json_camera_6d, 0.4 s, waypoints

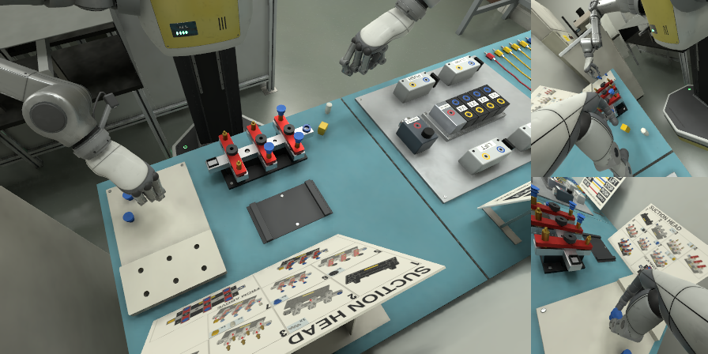R -246 35 644, 1 51 86, 83 47 -29, 6, tips 16 34 134, 17 66 135, 7 48 69, -11 45 61. L 233 -261 726, 1 51 86, 90 -37 21, 28, tips 15 -20 122, 16 -82 123, 7 -47 80, -11 -43 71. Base. Camera 642, 0 -51 -86
{"right": {"position": [-0.246, 0.035, 0.644], "rotation": [0.557, -0.716, 0.422, 0.831, 0.475, -0.291], "gripper": 0.006, "thumb": [0.016, 0.034, 0.134], "index": [0.017, 0.066, 0.135], "middle": [0.007, 0.048, 0.069], "ring": [-0.011, 0.045, 0.061]}, "left": {"position": [0.233, -0.261, 0.726], "rotation": [-0.426, -0.776, 0.465, 0.905, -0.368, 0.214], "gripper": 0.028, "thumb": [0.015, -0.020, 0.122], "index": [0.016, -0.082, 0.123], "middle": [0.007, -0.047, 0.080], "ring": [-0.011, -0.043, 0.071]}, "base": [0.000, 0.000, 0.000]}

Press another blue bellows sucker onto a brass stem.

{"right": {"position": [-0.173, -0.032, 0.648], "rotation": [0.488, -0.750, 0.446, 0.873, 0.417, -0.255], "gripper": 0.000, "thumb": [0.018, 0.053, 0.127], "index": [0.020, 0.048, 0.128], "middle": [0.007, 0.048, 0.068], "ring": [-0.011, 0.046, 0.060]}, "left": {"position": [0.233, -0.261, 0.726], "rotation": [-0.425, -0.780, 0.459, 0.905, -0.366, 0.217], "gripper": 0.029, "thumb": [0.014, -0.019, 0.122], "index": [0.016, -0.081, 0.123], "middle": [0.007, -0.047, 0.080], "ring": [-0.011, -0.043, 0.071]}, "base": [0.000, 0.000, 0.000]}
